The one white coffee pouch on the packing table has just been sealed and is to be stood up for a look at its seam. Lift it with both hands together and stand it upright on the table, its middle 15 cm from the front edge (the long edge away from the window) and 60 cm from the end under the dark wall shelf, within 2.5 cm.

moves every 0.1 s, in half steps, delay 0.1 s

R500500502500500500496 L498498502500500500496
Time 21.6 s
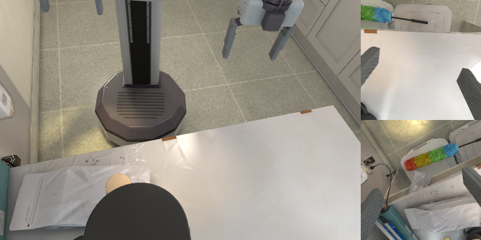C556 R449592381500600500600500506104e400521419 L550602366500600500600500506104e564528426

R499502496498492500500 L492500499498508500500
R498504486498482500491e513492506 L481504493494522501490e493494503
R500510472496466501500e519492505 L466508487490540502500e497492506
R502516462494452501489e521500493 L454512481486554502489e502500502
R501524450494442501500e521508481 L444518471480566501500e514516490
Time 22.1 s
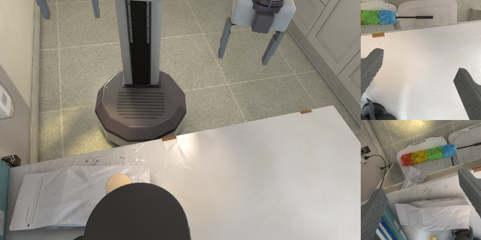C556 R449594376500600498597501524092e402520420 L545603363498600495599501485092e563527427

R501532439491432503486 L433524464476578500485e521526483
R502538434491426505500 L427530461472588498500e524536475
R502540432489420504484 L423532458468594497484e524542473
R503544428489416506500e520530461 L422534454463596490500
R503548428489418508484e519538452 L422536452458594484485
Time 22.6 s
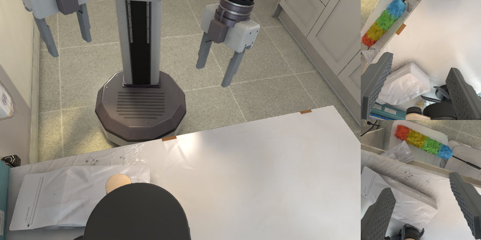C556 R450604359500600491561507579066e408523414 L527611352489596475560487421066e568534423

R501552427488420510500e518548446 L421538450457592479500
R501552427488418512484e515554444 L421540446455588475484
R501554427490418513500e518554448 L422542440454582473500
R503556428490420513484e519554452 L424542438454576473484e481546449
R503558426488420514500e519562452 L425544436451568474500e484564443
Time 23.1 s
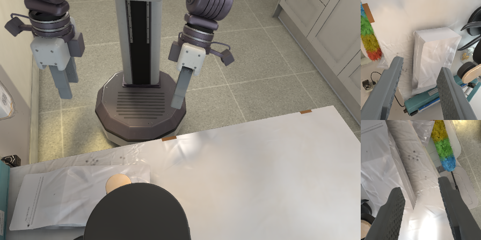C556 R451618339500598482491517598042e412534402 L507622338479585452482448417042e565539415

R501558425487420516485e519566452 L425544432449560476485
R501560425489420519500e525568455 L426546430450554472500
R501560425489420521485e529574456 L428546428450548468485e458574441
R501562427489422521500e532576460 L428544427453544465500e454582443
R500560431489426521489e535576467 L434544427453542461489e453586446
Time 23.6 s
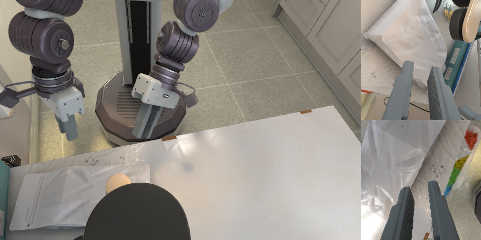C556 R451634319500596474425518564015e418550390 L487634319468566432434433466016e557555401

R501554437489432521500e537574471 L439540432454542459500e450576458
R502548446489438519497e536570477 L446536441454542459497e461578464
R500538458492450515500e533558483 L458528453458536459500e468570473
R501528468494462513500e530550488 L469522465465530462500e474560482
R501516482495476509500e524536491 L481512477476520472500e481542489
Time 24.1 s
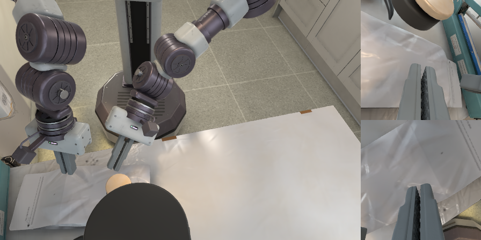C556 R451647303501594467401506514003e425567384 L473644303463550422410460517004e546573391

R501506496 L493504491
L500498500496502497500
hold
R499498504
hold
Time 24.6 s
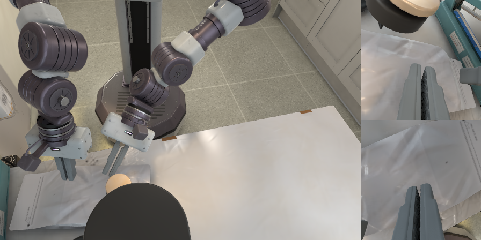C556 R452648302500594465400503507003e427570383 L471645301462548421408470526004e544578390

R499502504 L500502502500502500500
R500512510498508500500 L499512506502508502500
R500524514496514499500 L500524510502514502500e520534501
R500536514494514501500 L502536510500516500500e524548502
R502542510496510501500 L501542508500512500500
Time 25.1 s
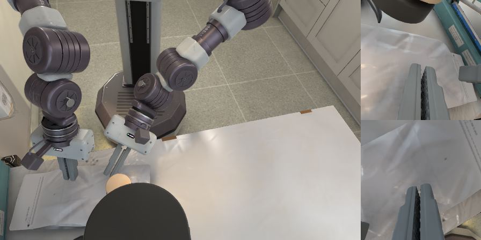C556 R452652303498593464401503513003e426571383 L471649302457548424410469531004e547581390

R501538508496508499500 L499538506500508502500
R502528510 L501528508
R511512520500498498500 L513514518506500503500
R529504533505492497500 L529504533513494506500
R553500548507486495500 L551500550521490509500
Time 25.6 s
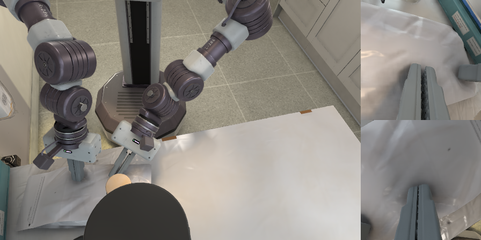C556 R454660306498593462401504516000e423575382 L473656305452549427412466534004e550588390

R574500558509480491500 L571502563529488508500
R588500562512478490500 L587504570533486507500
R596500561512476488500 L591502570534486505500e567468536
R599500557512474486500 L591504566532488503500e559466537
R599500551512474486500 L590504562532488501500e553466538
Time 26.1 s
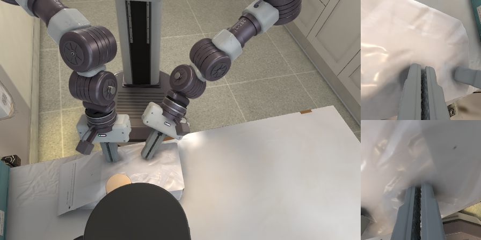C556 R475660320512595472401512498005e424573382 L493657321457564436412454513004e568581398

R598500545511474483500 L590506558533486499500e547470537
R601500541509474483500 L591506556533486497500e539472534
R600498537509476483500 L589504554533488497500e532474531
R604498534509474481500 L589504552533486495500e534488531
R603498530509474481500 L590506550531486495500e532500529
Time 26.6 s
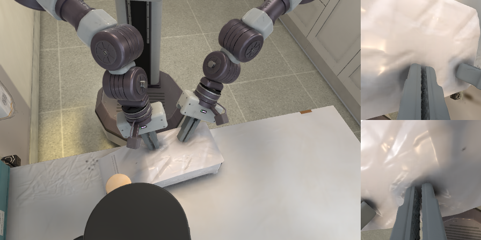C556 R502660331531594486406527477005e434576383 L517658336464580452412454489004e581573409

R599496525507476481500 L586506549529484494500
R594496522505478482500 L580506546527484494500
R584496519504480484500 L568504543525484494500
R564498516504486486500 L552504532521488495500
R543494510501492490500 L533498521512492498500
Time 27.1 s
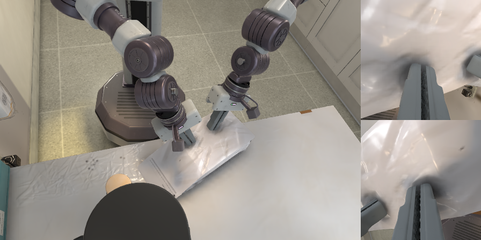C556 R527659336546589499418542461003e452582387 L538660347473591469413463466004e589571417

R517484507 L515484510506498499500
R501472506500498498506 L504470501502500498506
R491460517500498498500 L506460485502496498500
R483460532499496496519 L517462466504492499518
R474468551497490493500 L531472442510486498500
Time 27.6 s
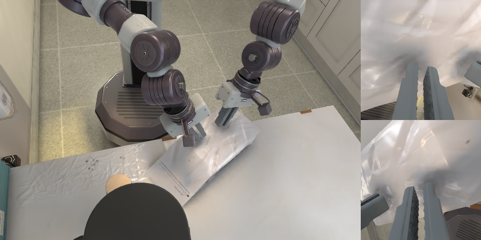C556 R530653339549587501421545458011e455581388 L543654347475593473415466460011e589568418

R470476564497484491525 L542484423513482496524
R473484571498482490500 L545494416515478496500
R477492571498482490520 L540502421516478498520
R485496562500482490500 L530506436514478498500
R493498547501484490512e472506496 L515506454512480500513
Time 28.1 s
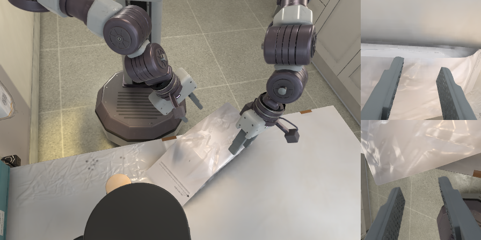C556 R524649355556583506432550446048e432576382 L554652327481596482423474442047e572568404

R499498532501488494500 L506504471508484499500
R501498520499492496500 L498500484504490499500
hold
hold
hold
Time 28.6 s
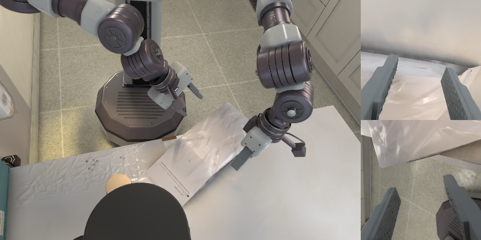C556 R524649361559580510438552441056e426577382 L555653320482597486429478433056e556573394

hold
hold
R495498503 L497498506
L495496509
hold
hold
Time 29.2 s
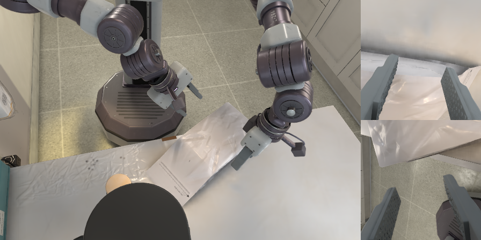C556 R524649361559580510438552441056e426577382 L555652321482597486429477433056e557573394

hold
R500498498502500498500 L502500500
R505500495505500497500 L505502497
R507512493 L505512497500498500500
R509528491503498496500 L504528499
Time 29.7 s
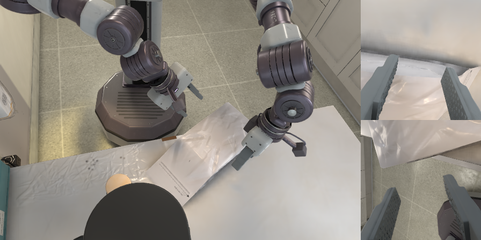C556 R525649360559580512439554442056e427578382 L555653320482597486429477433056e556573394

R512546490 L504548499
R512560490 L504560499
R509560491500500498500 L500562502
R507554491 L497554506
R510534487 L490536515
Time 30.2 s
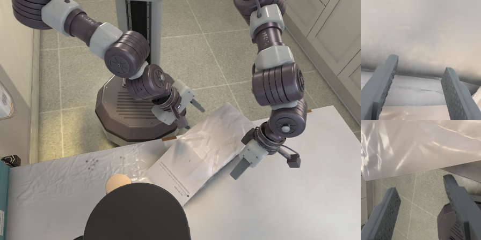C556 R528661357561578514441556442056e432587381 L557665319482597486430478433056e554583392

R514518486 L483518522
R519506483 L478506527
R519500483500502500490 L478500527500500500484
R517500484500502500490 L481500521
R514502488498500500490 L483502518
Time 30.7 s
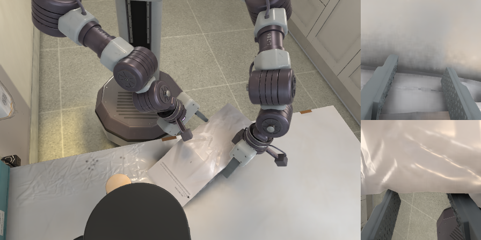C556 R532667353561578514440556443055e440591383 L553671323483597485430477433055e561583395

R509500493498500498490
hold
hold
hold
hold
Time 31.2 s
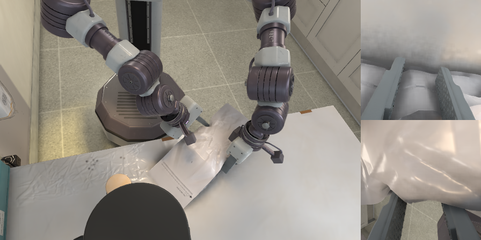C556 R534667351561578514441557443039e443592383 L552672324483597485430477433040e563582396

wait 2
R500490500 L493492505
R500482498498500500500 L495484505
R496472497495496503500 L493472505497496504500
R493460495491492507500 L493460503493492507500
R489450490486490512500 L492450501486490512500
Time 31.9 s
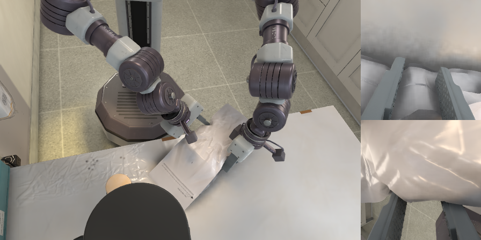C556 R533664350559580514441554441039e444590384 L551668324482597484431476431040e564581396

R484446487479486517500 L490442499481486519500
R479444481472482522500 L487440494474482524500
R475444476466480525500 L486436488468480527500
R474446472460480526500 L484436485461480531500
R473448468457478528500 L482436483457480530500
